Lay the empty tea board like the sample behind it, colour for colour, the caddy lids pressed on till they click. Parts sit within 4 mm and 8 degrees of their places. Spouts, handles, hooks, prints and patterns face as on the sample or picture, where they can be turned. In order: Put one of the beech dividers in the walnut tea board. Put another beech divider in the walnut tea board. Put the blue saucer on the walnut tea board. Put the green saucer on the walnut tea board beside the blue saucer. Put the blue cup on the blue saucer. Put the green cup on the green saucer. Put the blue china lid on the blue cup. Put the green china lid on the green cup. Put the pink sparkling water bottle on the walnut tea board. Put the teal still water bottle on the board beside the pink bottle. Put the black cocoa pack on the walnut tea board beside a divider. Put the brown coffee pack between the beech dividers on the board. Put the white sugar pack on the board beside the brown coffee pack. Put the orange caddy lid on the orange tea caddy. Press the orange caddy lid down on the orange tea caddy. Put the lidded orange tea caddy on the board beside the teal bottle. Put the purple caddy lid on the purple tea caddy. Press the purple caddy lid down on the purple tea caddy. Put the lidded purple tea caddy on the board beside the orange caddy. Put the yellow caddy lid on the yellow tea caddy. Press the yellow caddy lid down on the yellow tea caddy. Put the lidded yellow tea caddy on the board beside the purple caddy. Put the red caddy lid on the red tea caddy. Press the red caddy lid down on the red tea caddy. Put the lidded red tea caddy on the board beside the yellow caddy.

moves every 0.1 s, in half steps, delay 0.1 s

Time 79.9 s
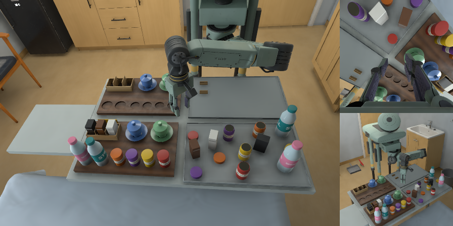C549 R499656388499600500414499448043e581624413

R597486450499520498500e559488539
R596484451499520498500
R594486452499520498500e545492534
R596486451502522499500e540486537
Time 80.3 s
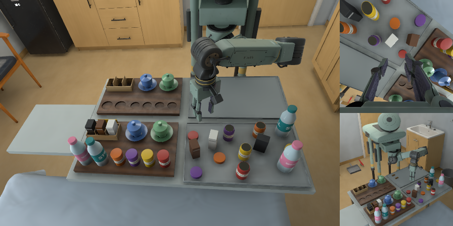C549 R519653378499600500408499461043e593623420

R597484450502522499500
R596484451499520498500
R594486452499520498500e525496524
R596484451499520498500e520484527
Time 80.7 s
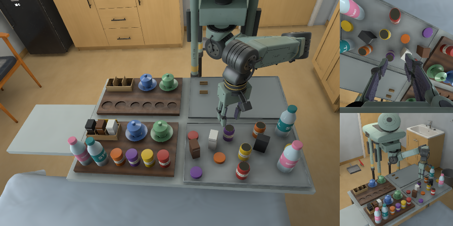C549 R540650368500600501403500476043e600622426

R597484450499522498500e514490519
R593486451499522498500
R593486451500520500500
R594486452500520500500
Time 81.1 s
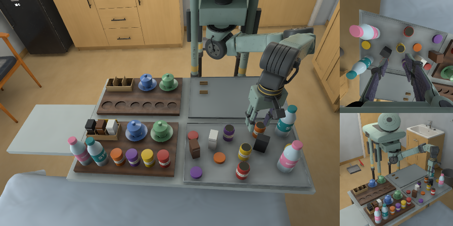C549 R560646357500600501400500491043e602621428

R594486452497520500500
R591488452498520497500
R579490456499518498500
R560506467499514498500
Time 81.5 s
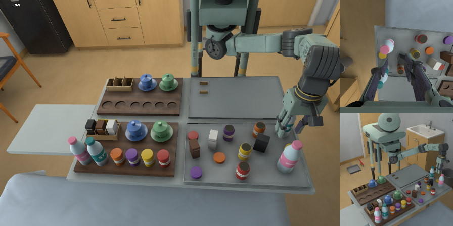C549 R579643348499600501400499505043e599621426

R539522478499510498500
R519530488
R504528495
R499518498
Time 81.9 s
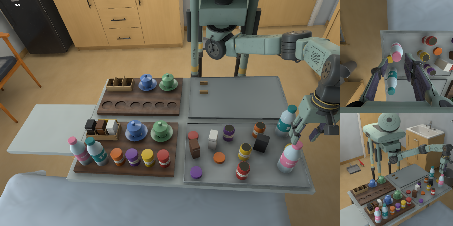C549 R585649345500600500400500509043e600624426

hold
hold
hold
R498508501
R498518501
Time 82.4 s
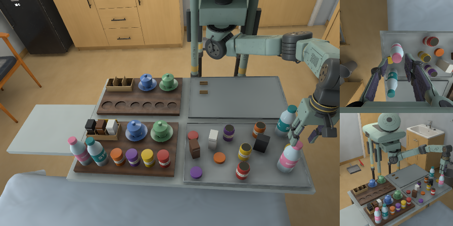C549 R585650345500600500400500509043e601624426

R498532501e514508509
R498540501e515502514
R498536501e514504512
R500524500
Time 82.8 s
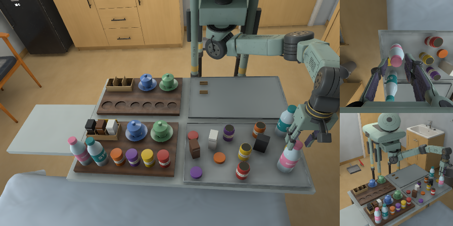C549 R584657345500600500400500509043e604626428

R500512500
hold
hold
R500500500500500500482
hold
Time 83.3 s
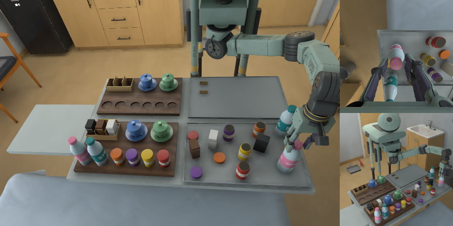C549 R584659345500600500400500509043e604626428

hold
hold
hold
hold
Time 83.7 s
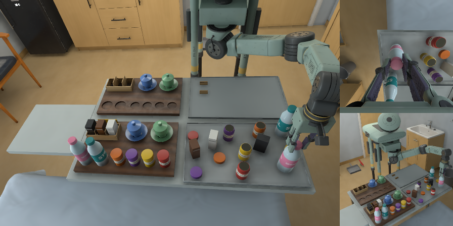C549 R584659345500600500400500509029e604627428

R500498500
R500486500
R500470500
R498442501
R495418504
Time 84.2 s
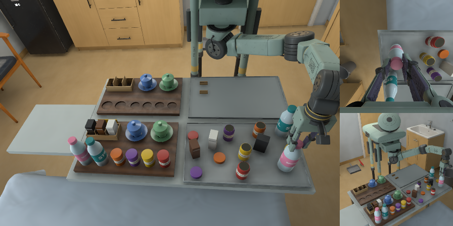C549 R584655345500600500400500509029e602624428

R477408512500496500500
R456410521499492498500
R440420527499490498500
R437434532500490500500e475454514
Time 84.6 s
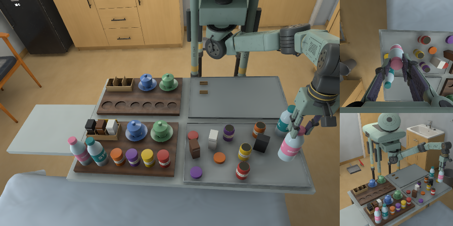C549 R578637348500600500400500506029e595614427

R423458540501488502500e487462520
R409480545500484500500e497474520
R403496547500484500500e498484514
R401498549501484502500
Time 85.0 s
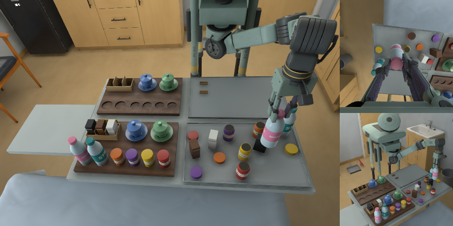C549 R561629357501600500400501496029e594608431

R400496550501484502500
R400494550500482500500
R401496549500482500500e481490492
R401496549501484502500e477498482
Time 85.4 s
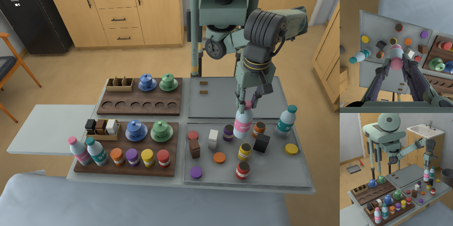C549 R540629367501600500401501483029e590604431

R400498550501484502500e473502478
R400496550500484500500e465500476
R400494550500484500500e460500473
R400496550501484502500e454500472
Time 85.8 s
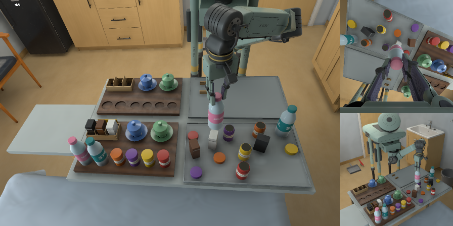C549 R518628377501600500404501472029e583604426

R400496550501484502500e448500471
R401496549500482500500e441500471
R401496549500482500500e437500472
R398496551500484500500e430502473
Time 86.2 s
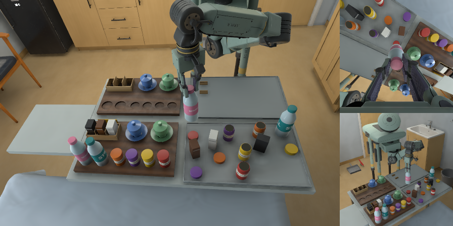C549 R497628388501600500408501460029e570604420

R400496550501484502500e425502476
R401496549500484503500e423502480
R400502550498482501500e418502484
R403508547500484500500e419502488
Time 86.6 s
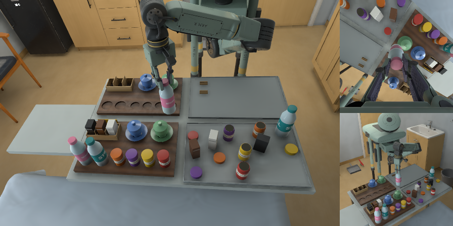C549 R476627398500600500414500449029e554604416

R401516549500484500500e417502492
R401520549501484502500e419504498
R404524549500484503500e417508499
R406524548498484501500e412522496
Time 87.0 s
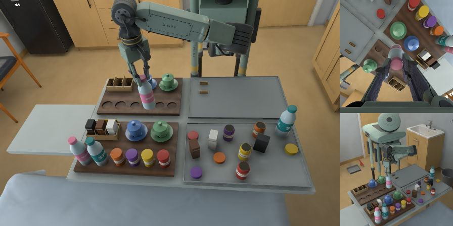C549 R455631409501600500421501439029e536605415

R401524549500484500500e407522502
R401524549500484500500e406514515
R404522549500484503500
R404522549500484503500
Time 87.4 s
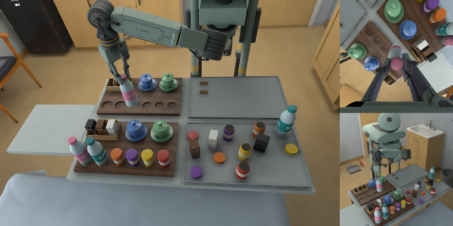C549 R434637419501600500428501430029e516608417

R403522547500484500500
R403522547500484500500
R403522547498484501500
R414524542500484503500
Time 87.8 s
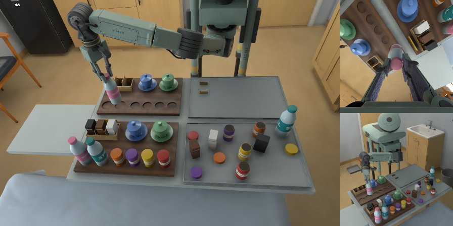C549 R414642429501600500437501422029e496611427

R437534529500488503500
R460542517
R484538505
R496530501
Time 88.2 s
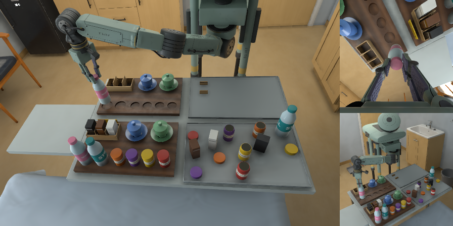C549 R402650435500600500443500418029e488615431

R500516500500498500500
hold
R500498500
hold
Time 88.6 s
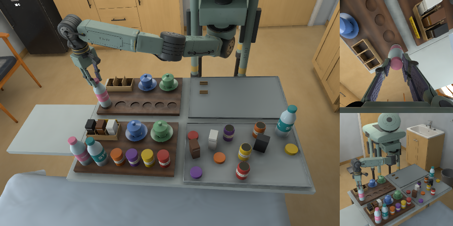C549 R401653435500600500443500418029e488616430

hold
R502510499
R503522500
R500526500
R500520500500500500510
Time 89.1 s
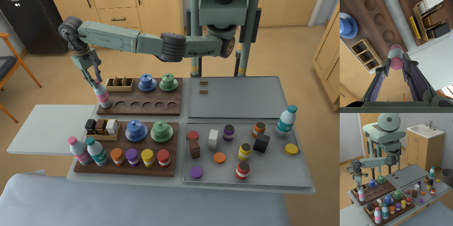C549 R402656435500600500443500418029e489617428

R500510500500500500509
hold
R500500500
R500500500
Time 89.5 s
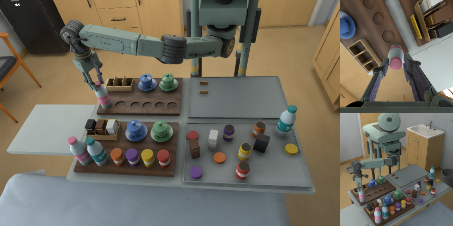C549 R402658435500600500443500418038e489618428

R500488500
R502472499
R510458497
R525454494500502500505
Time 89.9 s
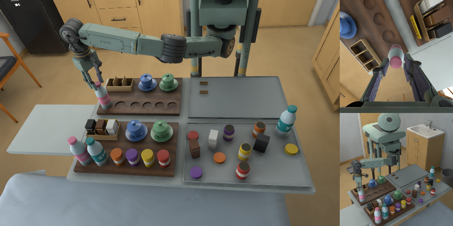C549 R402654435500600500443500417038e489616429

R552468486500506500500
R580484477500508500500
R602494469500510500500
R609496469502512499500e604494445
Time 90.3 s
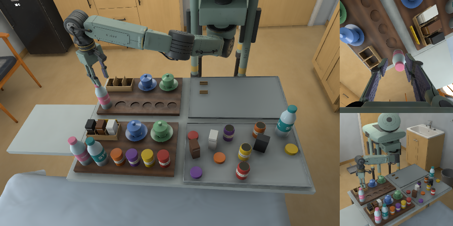C549 R415649431500600499440499420043e504611421

R612496469502514499500e607500450
R613498471502514499500e609502459
R612498469502512499500e606502468
R613496468500512497500e606506475
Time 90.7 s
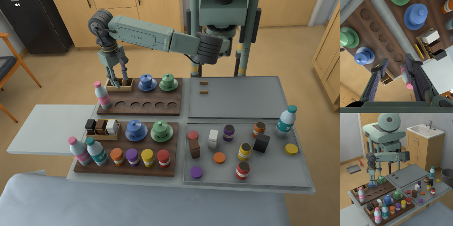C549 R438648425499600499433499426043e528611412

R612496469500512497500e603510481
R610498470500512497500
R609498469502512499500
R610496467502512499500
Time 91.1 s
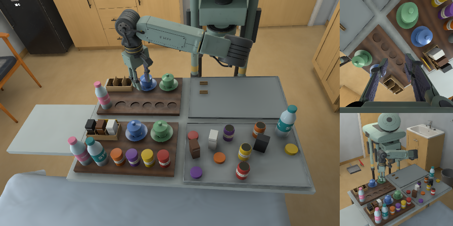C549 R461647419499600499427499432043e550614409

R613496468500512497500e598528501
R612496469500514497500e595534504
R613498468502514499500e597532513
R612496469502512499500e601512532
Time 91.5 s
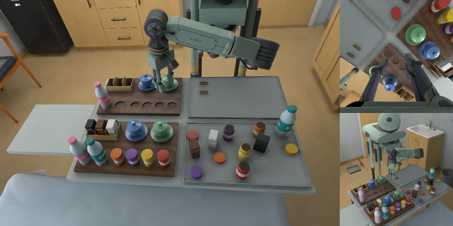C549 R485646412499600499421499439043e571620410

R612496469500512497500e601502545
R610496470500512497500e596496555
R610496470502512499500e593492565
R613496468502512499500e590492570
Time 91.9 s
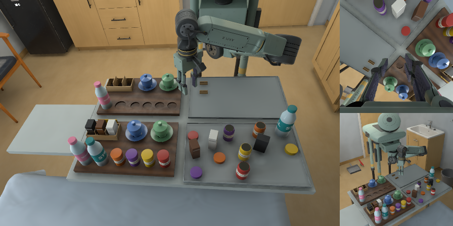C549 R508645406499600500416500447043e593620422

R610496467499512498500e579492573
R609498469499512498500e569504566
R612496469499514498500e561500569
R612496469500514497500e552490573
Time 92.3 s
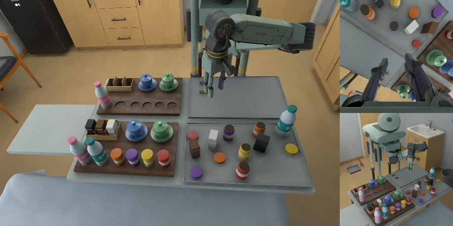C549 R532645399499600500411499454043e608620437

R607496470500512497500e543492568
R607496470500512500500e537496562
R610496467500512500500e533498558
R609496469499512498500e526504545
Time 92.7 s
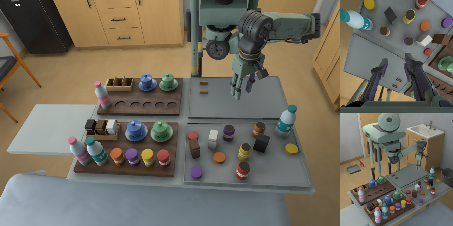C549 R555644393499600500407499463043e617619450

R610496467499512498500e518496544
R609498469499512498500e515498536
R607496470499512498500e512504523
R601498472499512498500e509502518
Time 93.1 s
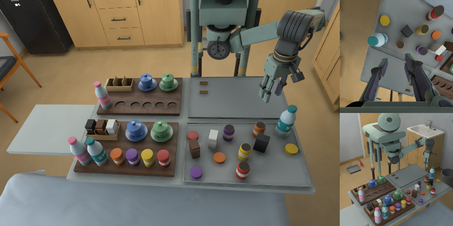C549 R579643386499600500404499471043e620620458

R576512478499508498500e504494519
R551524485499506498500e505500514
R526532491
R508532497
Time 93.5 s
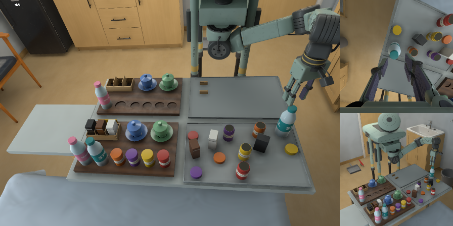C549 R593646382499600500403499477043e622620461

R498520501
R498506501
hold
hold
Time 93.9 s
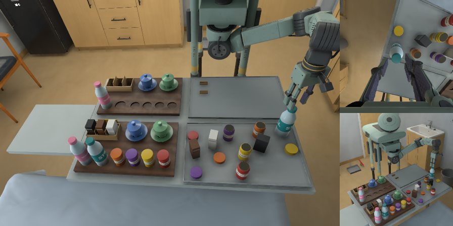C549 R594649382500600500403500477043e623622461

R498508501
R497518502
R500532503
R500540503
R500536500
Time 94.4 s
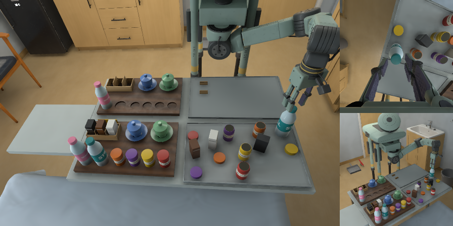C549 R593654383500600500403500477043e624624462

R500524500
R500512500
hold
hold
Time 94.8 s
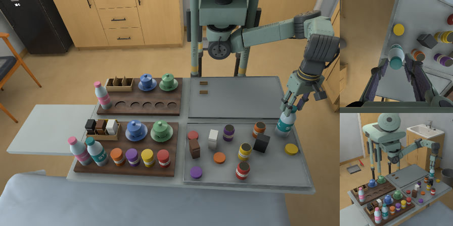C549 R593659383500600500403500477043e625626463

R500500500500500500482
hold
hold
hold
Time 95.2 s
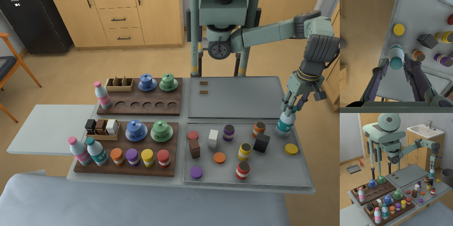C549 R593659383500600500403500477031e625626463

hold
hold
R500496500
R500486500
R500468500
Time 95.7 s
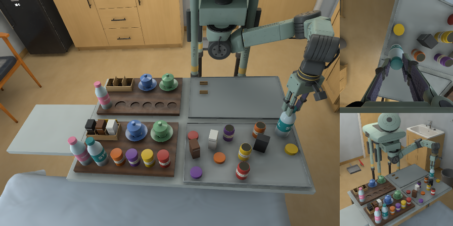C549 R593659383500600500403500477029e625626463

R497440500
R491414502
R472402509500498500500e476466478
R460420513500496500500e480478477
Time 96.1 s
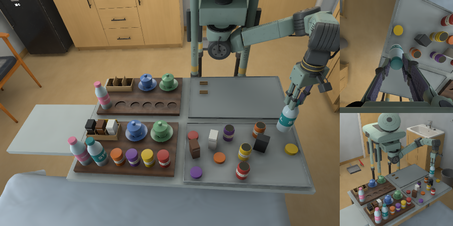C549 R592645383500600500403500477029e621619460

R472456509e488488484
hold
hold
hold
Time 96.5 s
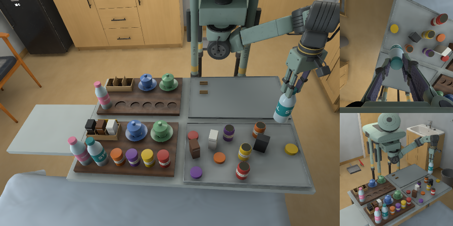C549 R587637385500600500403500475029e619617458

hold
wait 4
R501500502
Re504496502
Re507490502
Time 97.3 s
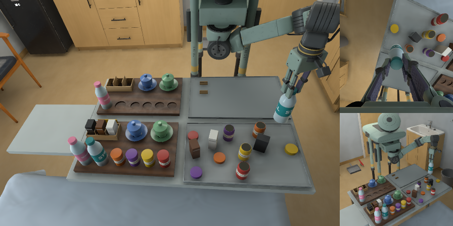C549 R587637385500600500403500475029e620617458

Re507484502
R498500501e508482504
Re510482503
Re510482503
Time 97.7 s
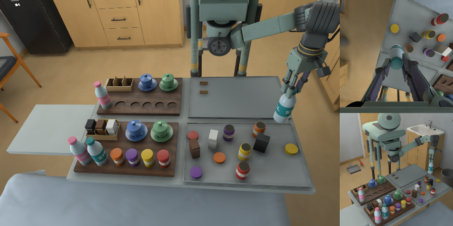C549 R587637385500600500403500475029e622614459

R500498500e507484502
Re506486501
hold
hold
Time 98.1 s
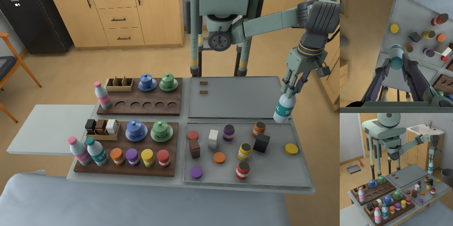C549 R587637385500600500403500475029e623611460

hold
hold
hold
hold
R492490503500502500500e496486501
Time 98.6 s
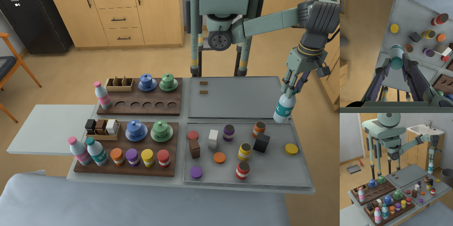C549 R587637385500600500403500475029e623612460

R482484506500508500500e491474504
R460486513499518498500e488468507
R439492518500526500500e488478497
R424494522500534500500
